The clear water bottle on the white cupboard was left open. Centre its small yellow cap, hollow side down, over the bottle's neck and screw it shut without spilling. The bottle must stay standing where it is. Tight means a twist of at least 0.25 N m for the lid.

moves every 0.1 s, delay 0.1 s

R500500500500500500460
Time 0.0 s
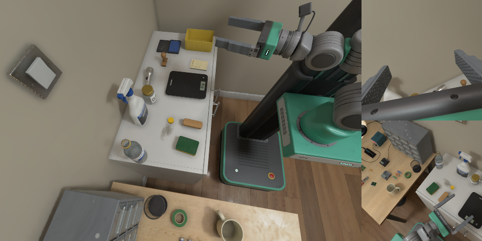C564 R531577366410507543543506590110e673547298

R496508497499499498460
R489520493498498496460
R480536488496497492460
R473549483495496490468
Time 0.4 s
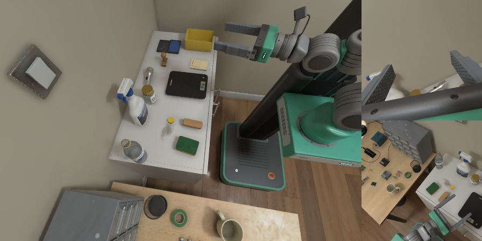C564 R529582364410511541542506590092e672546299

R469558480494496488500
R468562478495495487500
R468562478495495486500
R468564477495495486500
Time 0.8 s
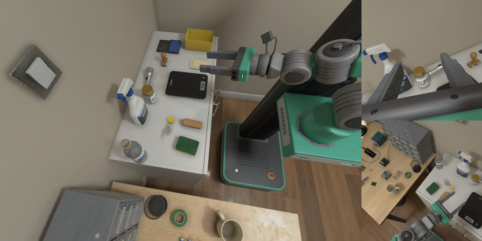C564 R517603357410528535538506592065e659541309

R467563477496495486500
R468563477496495486500
R468563478497495485500
R469563478497495485500
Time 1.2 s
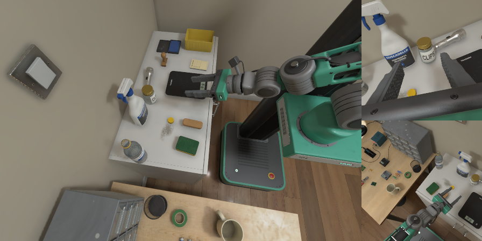C564 R507624349414543529534505594065e638540314

R470559479498495486500
R473553481498496488500
R479542485499497490500
R484531489499497493500
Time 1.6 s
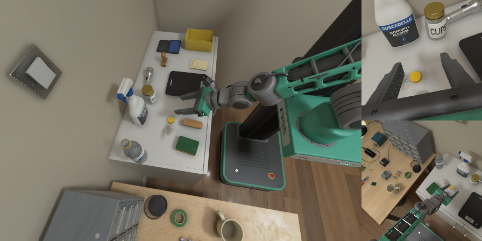C564 R494649340423560522529501596065e617544316

R490519493499498496500
hold
hold
hold
